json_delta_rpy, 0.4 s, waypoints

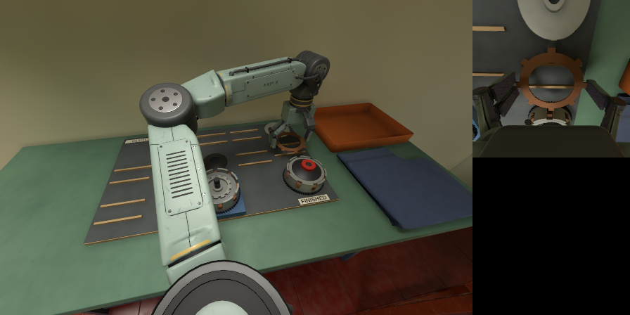R 674 -288 902, 0 0 -100, 0 -100 0, 116. Base. Camera 236 -15 1313, 69 -13 -71, -18 -98 0

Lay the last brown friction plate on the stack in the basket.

{"arm": {"position": {"x": -74.3, "y": 130.1, "z": 47.3}, "rotation": {"roll": -0.3, "pitch": 0.0, "yaw": 0.0}, "grip": 0.90}}
